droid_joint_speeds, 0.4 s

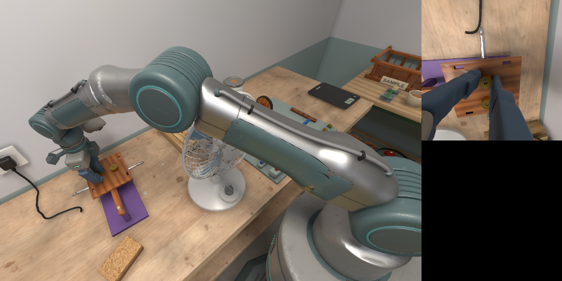R joints -23 61 56 -7 59 151, 723 266 103, 10 -7 -99, 82 -57 12, 23. Torso joints 273. Base. Camera 134 322 658, 49 -52 -70, -75 -66 -4

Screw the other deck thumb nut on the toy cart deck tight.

[-0.01, 0.02, -0.05, -0.04, 0.07, 0.51, 0.79, 0.000, 0.000, 0.000, 0.000]
